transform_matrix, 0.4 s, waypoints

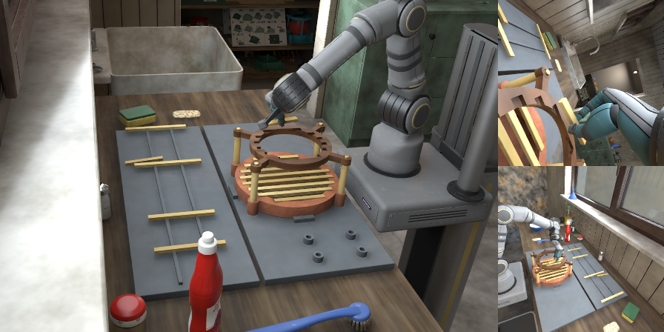R 372 -35 181, -35 -32 -88, 18 -95 27, 2, tips 13 27 105, 13 48 106, 5 37 57. Base. Camera 793 1138 779, -25 -82 -51, -97 25 6
matrix: 0.918 0.182 -0.353 0.372 0.065 -0.946 -0.319 -0.035 -0.391 0.269 -0.880 0.181; gripper: 0.002; thumb: 0.013 0.027 0.105; index: 0.013 0.048 0.106; middle: 0.005 0.037 0.057
base: 0.000 0.000 0.000

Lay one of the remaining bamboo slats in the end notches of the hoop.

matrix: 0.917 0.052 -0.395 0.362 -0.063 -0.960 -0.272 -0.038 -0.394 0.274 -0.877 0.169; gripper: 0.001; thumb: 0.015 0.035 0.103; index: 0.014 0.041 0.104; middle: 0.005 0.037 0.056
